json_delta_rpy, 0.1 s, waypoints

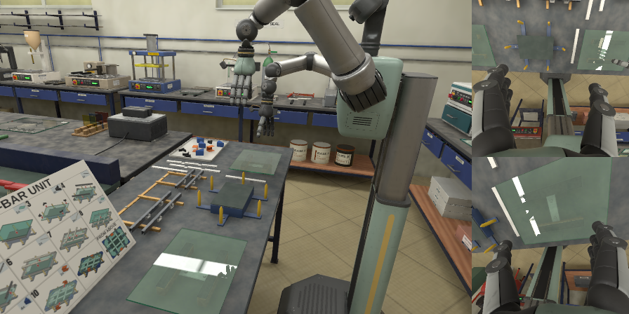R 458 -221 1036, 0 20 -98, -14 -97 -20, 126, tips 0 -75 145, 23 74 147, 0 74 147, -23 74 147. L 469 126 1269, 0 0 -100, 0 -100 0, 126, tips 0 76 145, 23 -74 147, 0 -74 147, -23 -74 147. Base. Camera 162 1193 1456, 28 -89 -36, -95 -31 3

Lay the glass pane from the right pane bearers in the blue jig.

{"right": {"position": {"x": -3.3, "y": -22.1, "z": -20.0}, "rotation": {"roll": -7.9, "pitch": 0.1, "yaw": 6.2}, "thumb": {"thumb_x": 0.0, "thumb_y": 0.1, "thumb_z": 0.0}, "index": {"index_x": 0.0, "index_y": -0.1, "index_z": 0.0}, "middle": {"middle_x": 0.0, "middle_y": -0.1, "middle_z": 0.0}, "ring": {"ring_x": 0.0, "ring_y": -0.1, "ring_z": 0.0}}, "left": {"position": {"x": 0.3, "y": -0.2, "z": 0.3}, "rotation": {"roll": -0.1, "pitch": -0.1, "yaw": 0.0}}}
